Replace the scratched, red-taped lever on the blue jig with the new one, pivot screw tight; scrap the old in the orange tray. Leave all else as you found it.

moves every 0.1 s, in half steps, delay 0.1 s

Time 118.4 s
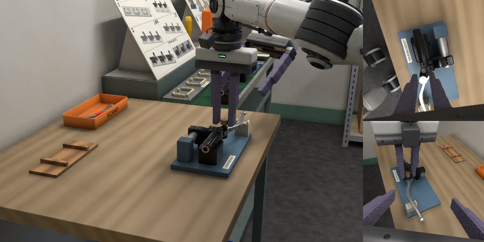C519 R533578531442566452436500577128e608574615 L521591502500600500409500542026e555526435

L500500500500502500483
hold
hold
hold
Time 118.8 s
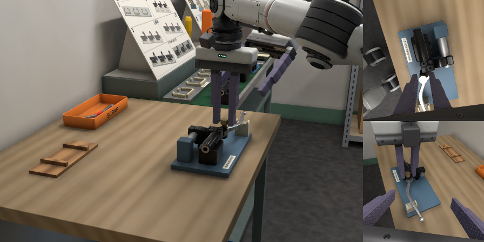C519 R533578531442566452436500577128e608574615 L521591502500600500409500542026e555526435

hold
hold
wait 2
L497500501500546500500
L497500501500592500500
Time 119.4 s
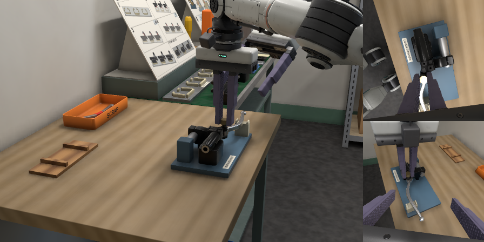C519 R533578531442566452436500577128e608574615 L521591502500600500411500546016e555526435

L498500499500608500500
L500500500500610500500
L500500500500610500500
L500500500501610498500
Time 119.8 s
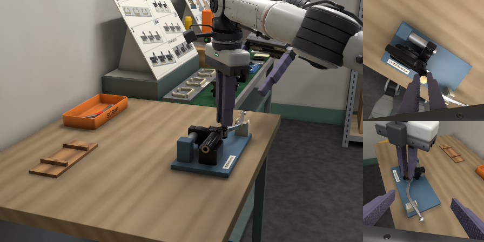C519 R533578531442566452436500577128e608574615 L521591502500600500473500596016e553529435

L500500500500608500500
L500500500500608500500
L498500499500610500500
L498500499500610500500
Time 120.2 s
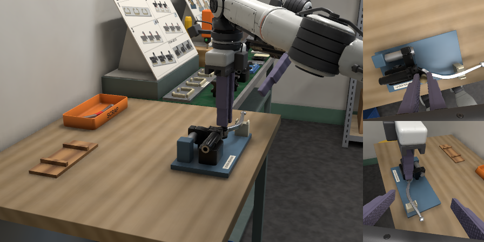C519 R533578531442566452436500577128e608574615 L521591502500600500554500584016e552532434

L498500499500608500500
L498500499500608500500
L498500499500610500500
L498500499500610500500
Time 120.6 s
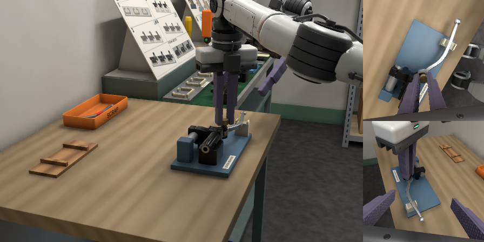C519 R533578531442566452436500577128e608574615 L521591502500600500599500517016e551535434

L498500499500608500500
L498500499500608500500
L498500499500608500500
L498500499500610500500
